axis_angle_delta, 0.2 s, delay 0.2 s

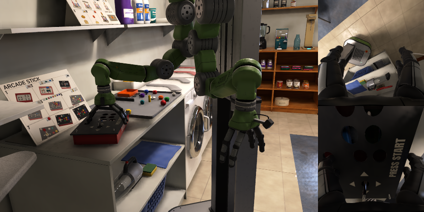R 491 -72 50, 0 0 -100, -96 27 0, 126, tips 18 -86 139, 18 88 138, -18 87 138, -18 -87 138. L 86 439 75, 0 0 -100, 92 39 0, 126, tips 18 74 147, 18 -74 147, -18 -74 147, -18 74 147. Base. Camera 498 1123 477, -20 -93 -29, -97 23 -5

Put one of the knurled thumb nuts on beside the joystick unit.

right position: 0.0 0.0 0.5; thumb: 0.0 -0.6 -0.5; index: 0.0 0.3 -0.3; middle: 0.0 0.4 -0.3; ring: 0.0 -0.4 -0.3
left position: 0.0 0.0 0.0; rotation: 0.95 0.32 0.01 0.1
base: 0.0 0.0 0.0
